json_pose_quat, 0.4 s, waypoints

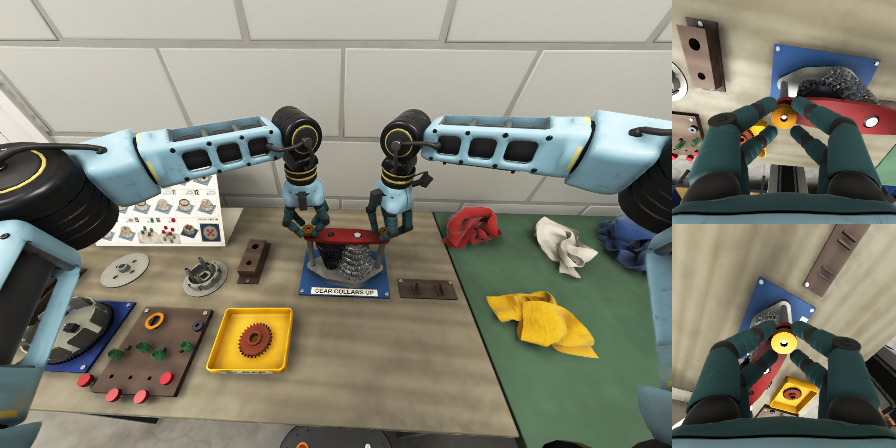R 492 -133 186, 0 0 -100, -91 -41 1, 15, tips 19 -16 131, 19 15 131, -19 15 131, -19 -15 131. L 507 48 188, 0 0 -100, 4 -100 0, 14, tips 19 15 131, 19 -15 131, -19 -15 131, -19 16 131. Base. Head -2 45. Camera 136 -4 561, 71 -3 -70, -4 -100 0
{"right": {"position": [0.492, -0.133, 0.186], "rotation": [0.003, 0.839, -0.545, 0.000], "gripper": 0.015, "thumb": [0.019, -0.016, 0.131], "index": [0.019, 0.015, 0.131], "middle": [-0.019, 0.015, 0.131], "ring": [-0.019, -0.015, 0.131]}, "left": {"position": [0.507, 0.048, 0.188], "rotation": [0.001, -1.000, -0.021, -0.002], "gripper": 0.014, "thumb": [0.019, 0.015, 0.131], "index": [0.019, -0.015, 0.131], "middle": [-0.019, -0.015, 0.131], "ring": [-0.019, 0.016, 0.131]}, "base": [0.000, 0.000, 0.000], "head": [-0.038, 0.778]}

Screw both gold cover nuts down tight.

{"right": {"position": [0.492, -0.133, 0.182], "rotation": [-0.001, 0.998, -0.057, -0.001], "index": [0.019, 0.016, 0.132], "middle": [-0.019, 0.016, 0.131]}, "left": {"position": [0.507, 0.048, 0.184], "rotation": [0.002, -0.858, -0.513, 0.000], "index": [0.019, -0.016, 0.131], "middle": [-0.019, -0.016, 0.131]}}
